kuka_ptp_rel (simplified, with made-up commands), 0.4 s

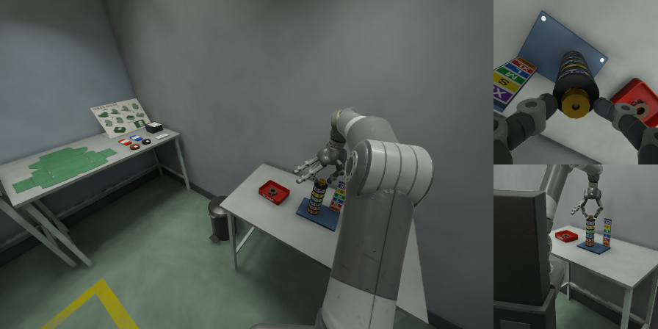R joints 17 29 1 74 -26 92 -134, 653 -164 1032, 0 3 -100, 0 100 3, 40, tips 0 -33 176, 30 119 162, 0 30 178, -30 125 157. Torso joints 657. Base. Camera 28 160 1544, 82 4 -58, 4 -100 0

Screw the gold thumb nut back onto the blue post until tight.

PTP_REL {A1 3.46, A2 1.05, A3 5.91, A4 -1.46, A5 -4.73, A6 2.28, A7 -31.39}
GRIP(32.4)
SET_thumb({thumb_x 0.0, thumb_y 3.4, thumb_z -0.1})
SET_middle({middle_x 0.0, middle_y -4.1, middle_z 0.1})
